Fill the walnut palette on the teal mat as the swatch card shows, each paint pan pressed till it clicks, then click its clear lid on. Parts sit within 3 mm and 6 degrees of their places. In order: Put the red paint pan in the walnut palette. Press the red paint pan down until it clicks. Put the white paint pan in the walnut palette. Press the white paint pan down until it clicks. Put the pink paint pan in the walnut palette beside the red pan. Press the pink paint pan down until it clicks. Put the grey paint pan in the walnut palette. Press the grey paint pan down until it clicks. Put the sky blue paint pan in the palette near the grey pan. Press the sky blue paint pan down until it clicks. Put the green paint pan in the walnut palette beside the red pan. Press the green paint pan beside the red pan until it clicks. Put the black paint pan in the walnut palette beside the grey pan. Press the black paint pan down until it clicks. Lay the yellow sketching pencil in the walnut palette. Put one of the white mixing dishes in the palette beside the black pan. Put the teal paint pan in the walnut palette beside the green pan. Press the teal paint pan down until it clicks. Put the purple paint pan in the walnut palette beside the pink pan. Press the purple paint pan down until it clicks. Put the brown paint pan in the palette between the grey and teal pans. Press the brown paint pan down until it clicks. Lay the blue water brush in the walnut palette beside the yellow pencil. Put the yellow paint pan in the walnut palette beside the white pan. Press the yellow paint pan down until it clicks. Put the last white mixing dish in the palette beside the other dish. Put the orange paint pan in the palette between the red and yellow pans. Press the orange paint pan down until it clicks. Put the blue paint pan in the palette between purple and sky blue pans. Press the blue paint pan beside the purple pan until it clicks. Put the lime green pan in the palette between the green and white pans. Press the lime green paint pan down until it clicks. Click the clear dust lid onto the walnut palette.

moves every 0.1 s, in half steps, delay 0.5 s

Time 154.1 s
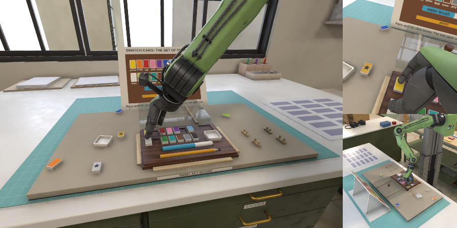C526 R480570362465593487488509599022t515522625i515573626m507543574r490540566e545468359

R486494498509502502500t500496500i500504500
R470486495516504506500t500491500i500509500
R451488493519506506500
R434492494516508503500
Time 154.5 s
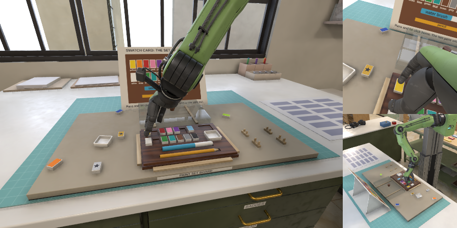C526 R480568361465593488489509599021t515522625i515572625m507543574r490540566e540464360

R417500495512508502500
R406502496508508496500
R400508497503508490500
R403512499500510484500
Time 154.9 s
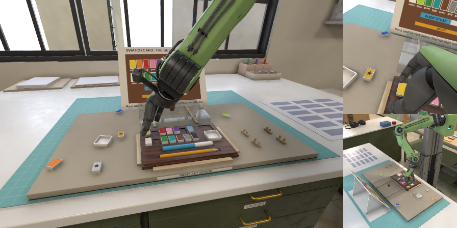C526 R478567362464593493490504599026t515518625i515576625m506543574r490540566e546470358

R423524501495510478500
R449534501492508475500
R473540501491506477500
R490534502493504484500
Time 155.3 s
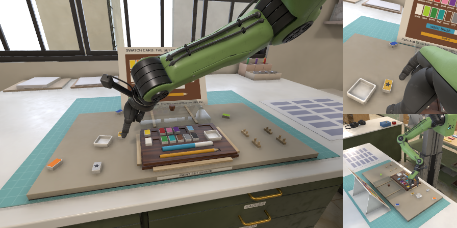C526 R463567361464593503495495600034t515513625i515581625m506543574r490540566e550498345

R499520502496502492500
hold
R502500501
R502500501500500500500
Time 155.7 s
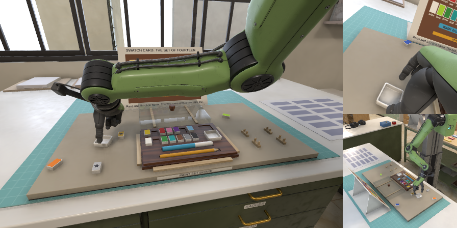C526 R447572360478598502501498600034t515513625i515581625m506543574r490540566e532516331

R500500500t500506499i500496500
Ri500490500
Rt500506500i500493500
Rt500504500i500495500
